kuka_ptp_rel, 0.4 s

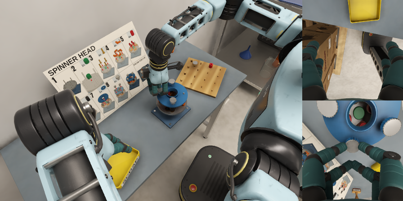R joints 100 11 -95 90 97 -82 -63, 443 51 162, 5 7 -100, -78 62 0, 16, tips 18 -16 129, 19 16 130, -19 3 125, -19 -5 126. L joints 15 112 8 113 -61 102 -65, 351 390 316, 0 0 -100, 0 -100 0, 112, tips 19 66 131, 19 -66 131, -19 -66 131, -19 66 131. Torso joints 664. Base. Camera 184 406 739, 36 -44 -82, -82 -57 -5

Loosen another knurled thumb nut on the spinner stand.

R: PTP_REL {A1 -2.12, A2 0.26, A3 2.40, A4 0.24, A5 1.74, A6 -2.97, A7 -50.67}
R: GRIP(1.7)
L: PTP_REL {A1 -0.10, A2 0.04, A3 0.06, A4 0.00, A5 0.02, A6 -0.05, A7 0.01}
